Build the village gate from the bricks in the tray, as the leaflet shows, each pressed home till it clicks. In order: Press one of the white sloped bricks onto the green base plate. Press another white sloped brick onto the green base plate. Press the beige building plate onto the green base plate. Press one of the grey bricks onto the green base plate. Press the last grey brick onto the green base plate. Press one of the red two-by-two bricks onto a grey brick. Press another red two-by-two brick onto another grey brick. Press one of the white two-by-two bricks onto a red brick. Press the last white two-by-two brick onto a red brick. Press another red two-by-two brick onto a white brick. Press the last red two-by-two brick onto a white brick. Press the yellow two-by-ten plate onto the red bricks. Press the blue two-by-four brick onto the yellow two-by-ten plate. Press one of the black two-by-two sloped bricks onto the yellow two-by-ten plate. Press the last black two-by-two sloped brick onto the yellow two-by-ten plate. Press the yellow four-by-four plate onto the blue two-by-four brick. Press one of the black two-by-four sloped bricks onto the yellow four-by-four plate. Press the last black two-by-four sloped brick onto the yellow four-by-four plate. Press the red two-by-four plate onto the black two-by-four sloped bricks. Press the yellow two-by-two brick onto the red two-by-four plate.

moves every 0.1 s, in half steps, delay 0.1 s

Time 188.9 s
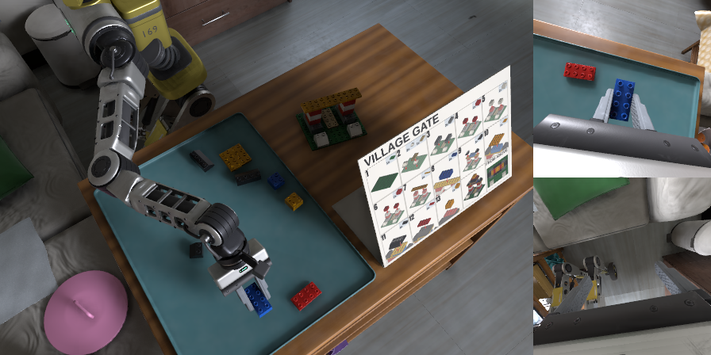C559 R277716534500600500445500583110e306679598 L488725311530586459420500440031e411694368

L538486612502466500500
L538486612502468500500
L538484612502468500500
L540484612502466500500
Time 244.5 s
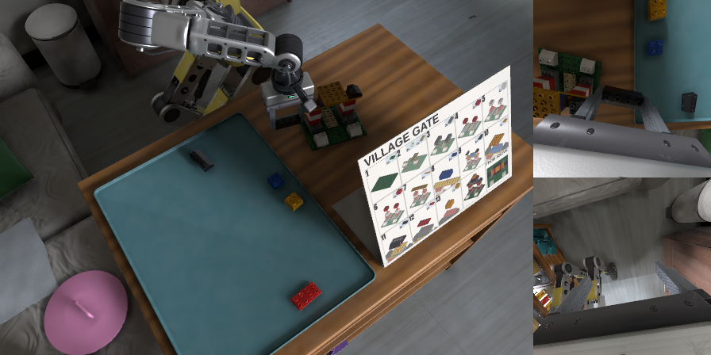C559 R327716567500600500445500583110e356678631 L506710415499600499405499470063e435641422

L578474572
L578474570
L572476566
L565480558
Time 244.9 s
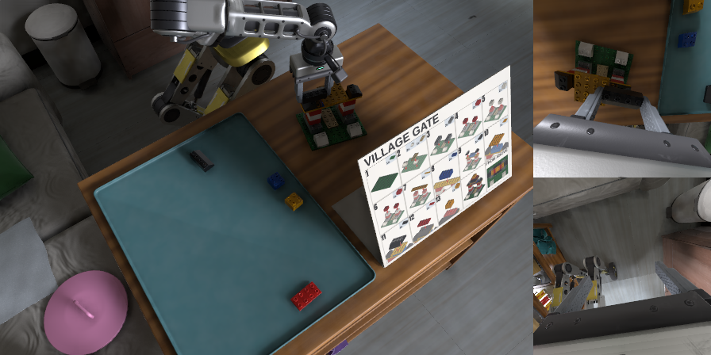C559 R327716567500600500445500583110e356678631 L523705430499600499405499470063e451636422

L553484547
L538488534
L519492517
hold
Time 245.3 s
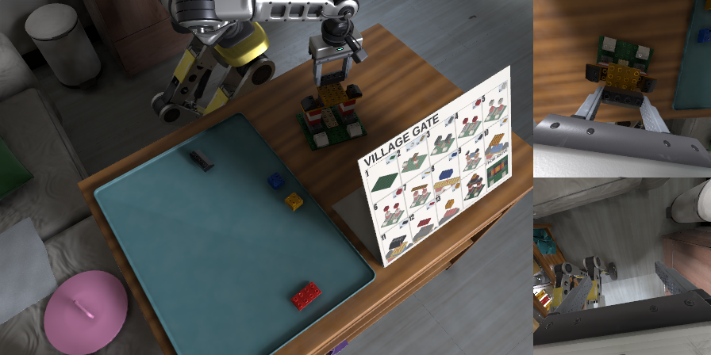C559 R327716567500600500445500583110e356678631 L533701439500600500405499470063e463633425

hold
L500502500500498500500
hold
L500502500
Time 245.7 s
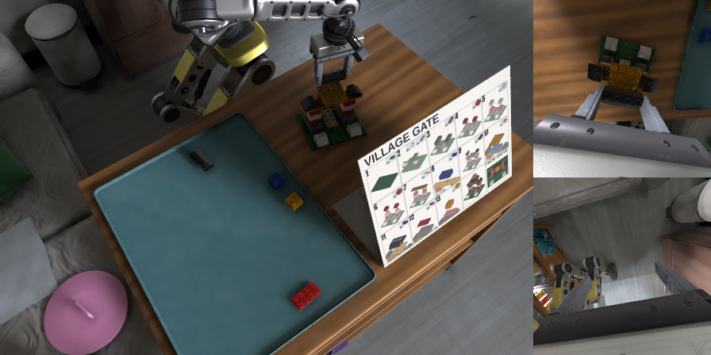C559 R327716567500600500445500583110e356678631 L533701439500600500405500470063e464633425

L498510498
L498522498
L500528500500500498500
L500528500
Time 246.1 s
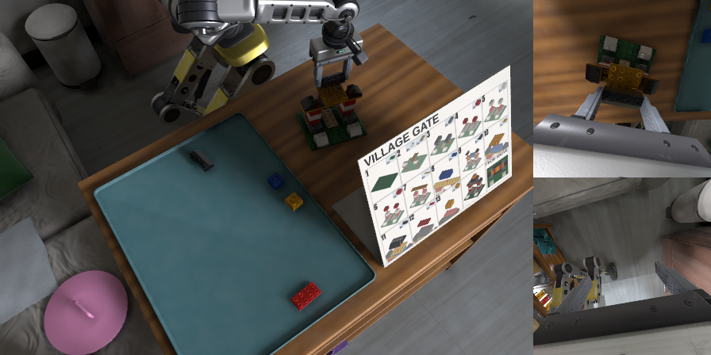C559 R327716567500600500445500583110e356678631 L533705439500600500405500469063e464634424

L500524500
L500516500
L500508500
hold
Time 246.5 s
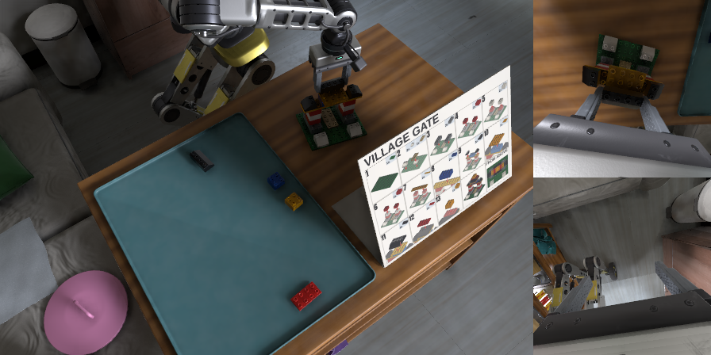C559 R327716567500600500445500583110e356678631 L533709439501600500405500469063e465634424

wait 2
L500502500
L500506500
L500508500
L500508500
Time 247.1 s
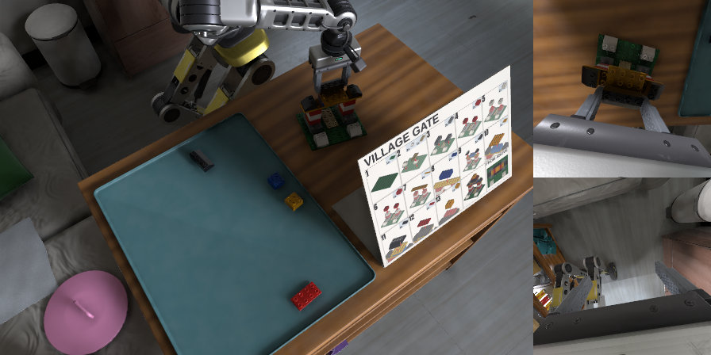C559 R327716567500600500445500583110e356678631 L533710439501600500405500469063e465635423

L500514500
L500520500
L500526500
L500530500
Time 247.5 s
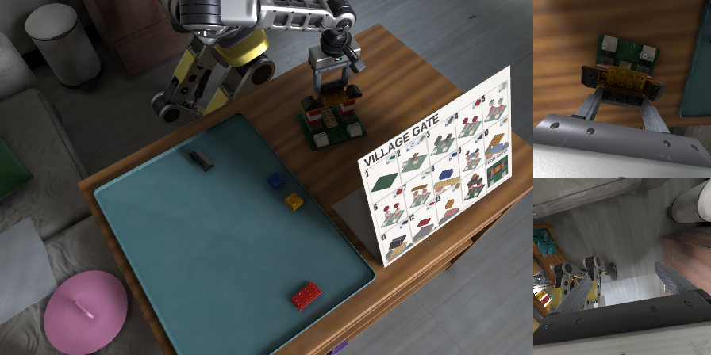C559 R327717567500600500445500583110e356678631 L533710439501600499405501470063e465635423

L500526500
hold
hold
L500514500
L500502500
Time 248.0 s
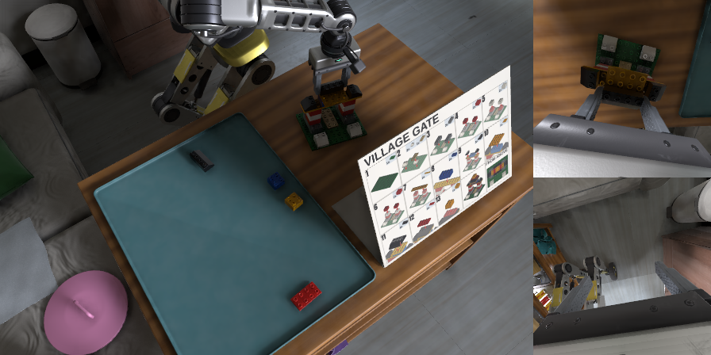C559 R327717567500600500445500583110e356678631 L533711439501600499405500470063e466635423

L500500500
L500500502500500500510
hold
hold
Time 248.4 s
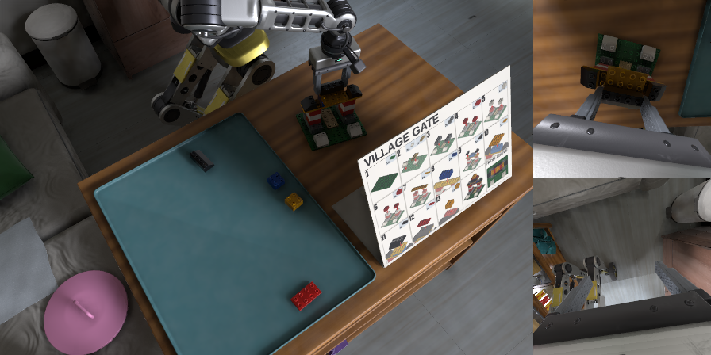C559 R327716567500600500445500583110e356679631 L533711439501600499405500470071e466635424

hold
L500496498
L500474498
L498450498500498500500
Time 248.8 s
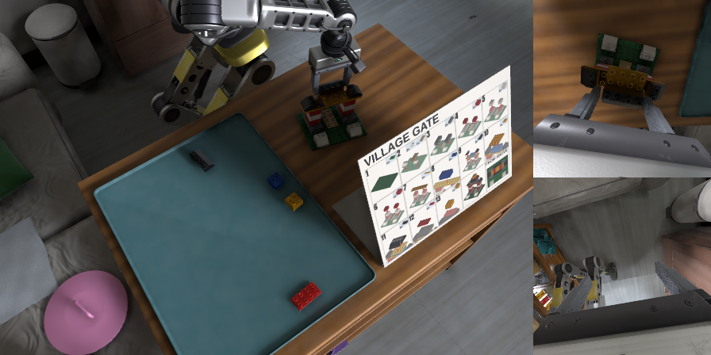C559 R327716567500600500445500583110e356679631 L533710439500600499405500470073e465634424

L492434492500486500500
L483436479500472500500
L463466454500458500500
L444500433500448500521
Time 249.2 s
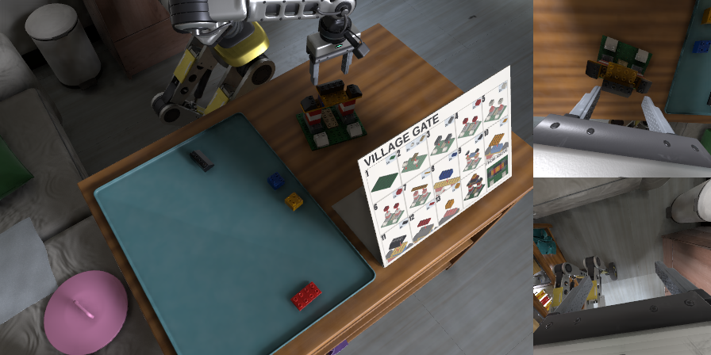C559 R327716567500600500445500583110e356678631 L530697436501600499410501457073e460634424

L430524428500442502500
L422534430500440502500
L414536437500438502500
L407536443500438500500
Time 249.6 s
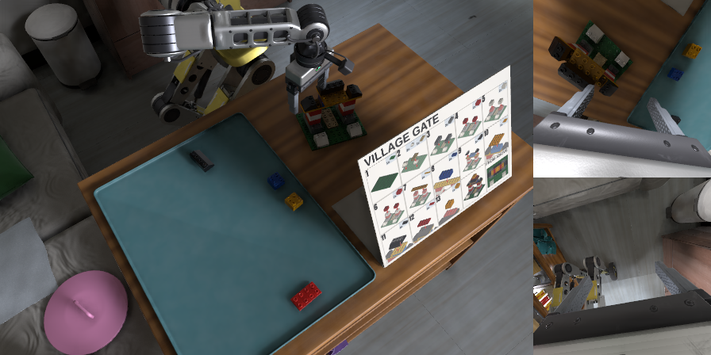C559 R327716567500600500445500583110e356678631 L515702421501600500436501423094e445643417

L403534449498438500500
L401532453498436502500
L399530458498436502500
L398530462500438502500
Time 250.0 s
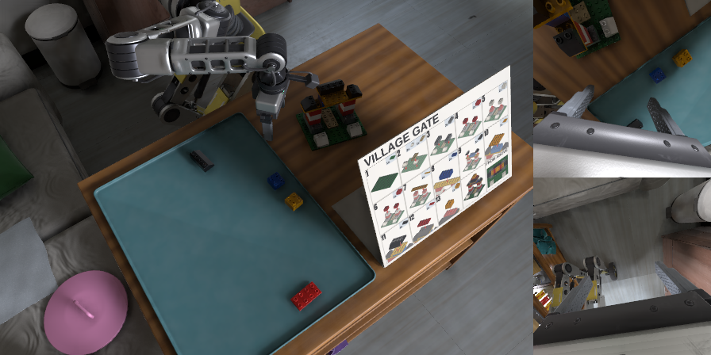C559 R327716567500600500445500583110e356678631 L494709410501600500477500403094e425656416

L396532466500438502500
L396534472500438502500
L397534480498438500500
L397536488498438500500e428540572
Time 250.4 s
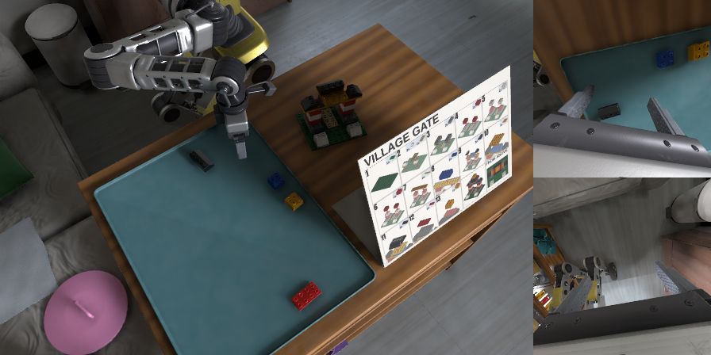C559 R327716567500600500445500583110e356678631 L472716404500600500522500402094e406670424

L402536495500442502500e438526576
L412534503500448502500e452530569
L430528508500458502500e461534558
L450522507498468500500e476526543
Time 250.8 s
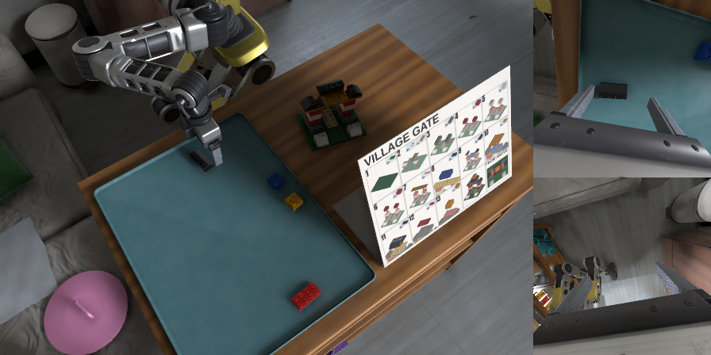C559 R327716567500600500445500583110e356679631 L453724403500600500558500419094e393679439

L474512503498482500500
hold
hold
hold
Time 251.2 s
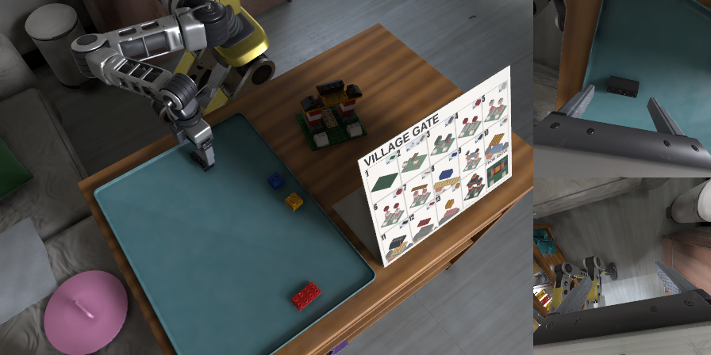C559 R327716567500600500445500583110e356678631 L448726404501600499567499426094e389682446

hold
L500522496502500502500
L500544494
L500550494
L500540498
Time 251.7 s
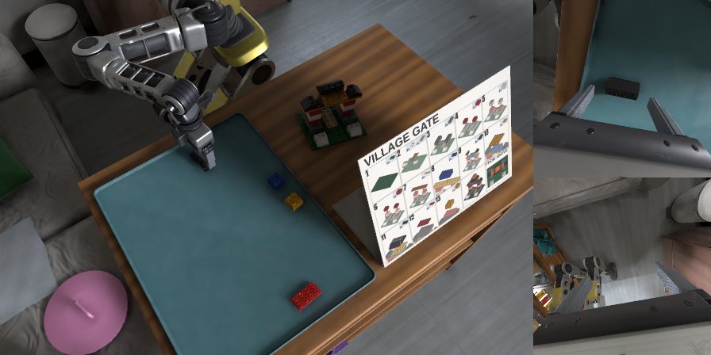C559 R327716567500600500445500583110e356678631 L448731404500600500567500426094e389685444

L500528500
L500518500
L500510500
L500506500
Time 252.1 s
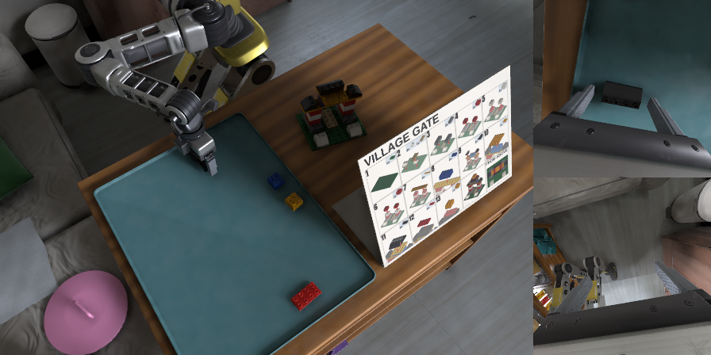C559 R327716567500600500445500583110e356678631 L448737403500600500567500426094e389688445

hold
L500502500
L500500500500500500460
L500500500500500500460
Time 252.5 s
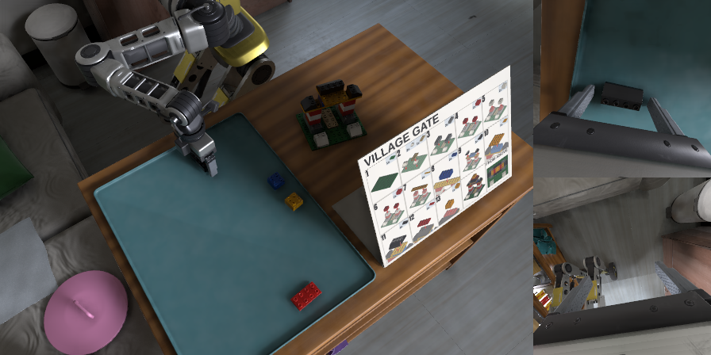C559 R327716567500600500445500583110e356678631 L448738403500600500567500426094e389689445

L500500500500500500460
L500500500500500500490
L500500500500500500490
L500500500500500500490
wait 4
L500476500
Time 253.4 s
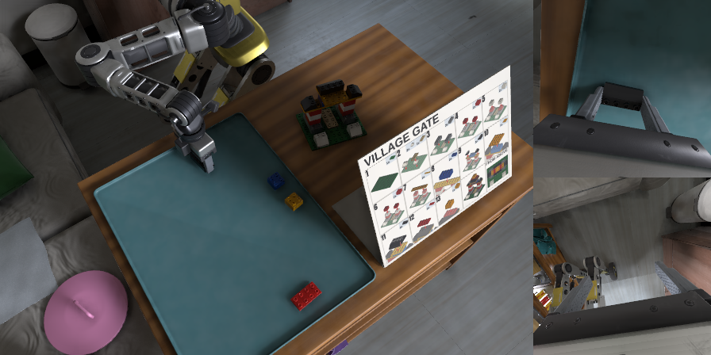C559 R327716567500600500445500583110e356678631 L448738403500600500567500426063e389689445

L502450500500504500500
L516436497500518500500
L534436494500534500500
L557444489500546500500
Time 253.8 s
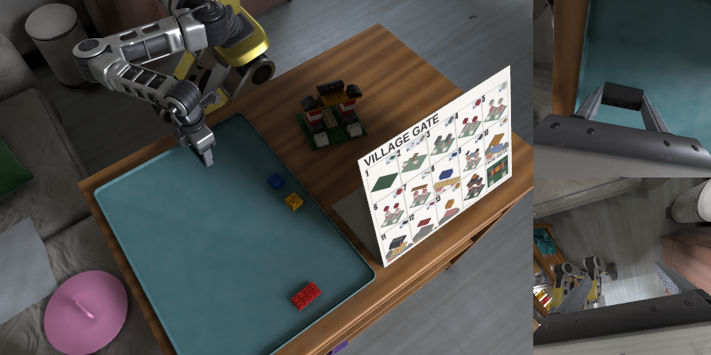C559 R327716567500600500445500583110e356678631 L450728403500600500560500420064e390684443

L579454488500552500500
L598464493500558498500e560444431
L604472502500560498500
L605474512500562498500
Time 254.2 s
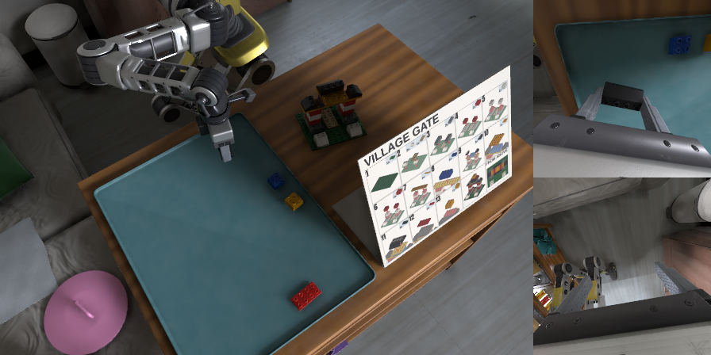C559 R327716567500600500445500583110e356678631 L467719401500600500525500403063e400673430

L605476520500562500500
L606478526500562500500
L606480530500562498500
L604480532500562498500
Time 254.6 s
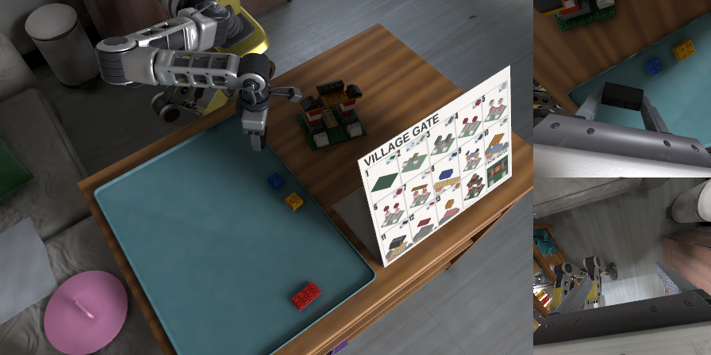C559 R327716567500600500445500583110e356678631 L490714406499600501480500402063e417661418

L600478536500562498500
L599478543500562498500
L597476547500562500500
L593476553500562500500
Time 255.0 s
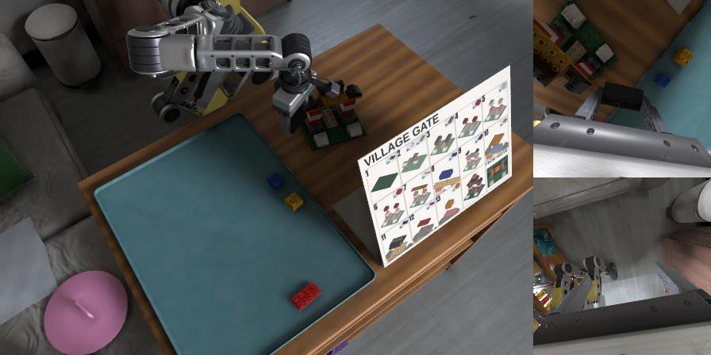C559 R327716567500600500445500583110e356678631 L511709414500600500439500421063e437651414

L585476559500562498500
L574476564500558498500
L563476561500550500500
L549482549500540500500
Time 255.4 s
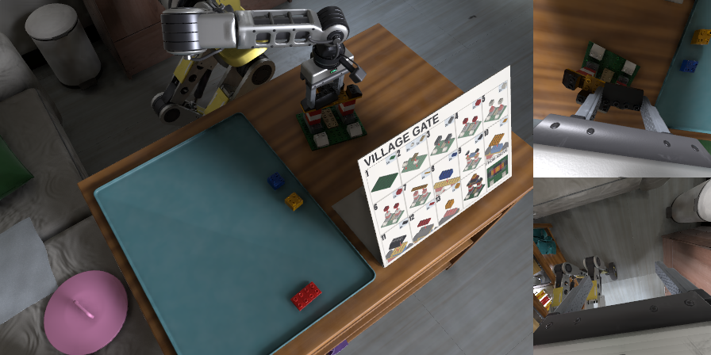C559 R327716567500600500445500583110e356678631 L529704427500600500412500453063e456642416

L534488536500530498500
L519492519500516498500
hold
L500500500
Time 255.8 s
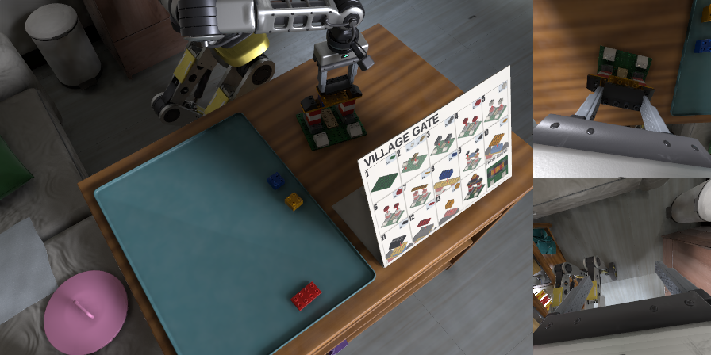C559 R327716567500600500445500583110e356679631 L535701433500600500405500470063e464638420

hold
hold
L500510498
L498520496
L500528498
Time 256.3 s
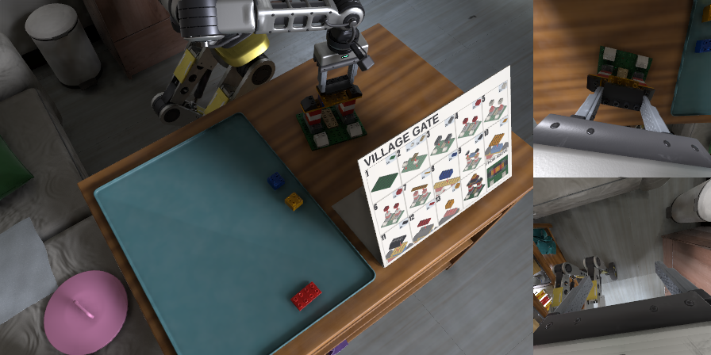C559 R327716567500600500445500583110e356678631 L535702433500600500405500470063e464638420

L500528500
L500524500
L498516502
L498508504
